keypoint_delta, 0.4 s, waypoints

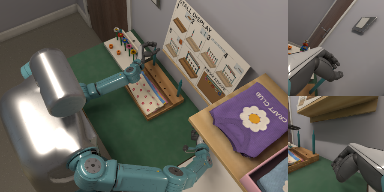R 273 1322 595, -33 67 67, 64 -37 68, 0, tips 21 44 80, 18 47 124, 6 44 75. L 83 1182 1002, 88 11 47, 47 0 -88, 20, tips 16 -29 124, 21 -64 126, 4 -64 125. Base. Camera 1399, 1 86 51, 100 -2 0

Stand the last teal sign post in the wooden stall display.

R500500500t500500500i500500500m500500500 L500508500498501504502501496t500500500i500500500m500500500 B500500500
